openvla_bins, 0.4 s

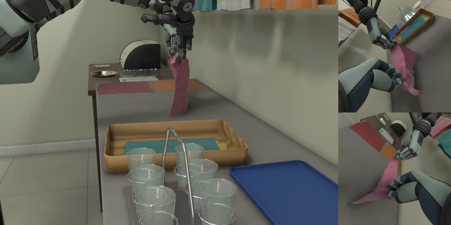R 43 -187 1084, 1 96 29, 15 -28 95, 0, tips 13 34 104, 20 44 105, 6 46 105, -8 36 47. L 14 -231 1228, 1 96 29, -52 -24 82, 0, tips 15 -33 103, 19 -44 104, 5 -37 105, -9 -36 47. Base. Camera 342, 0 -96 -29

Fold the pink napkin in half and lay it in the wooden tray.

128 130 128 128 128 128 2 128 128 128 128 128 128 128 128 128 128 128 128 128 129 128 128 128 128 0 128 128 128 128 128 128 128 128 128 128 128 128 128 128 128
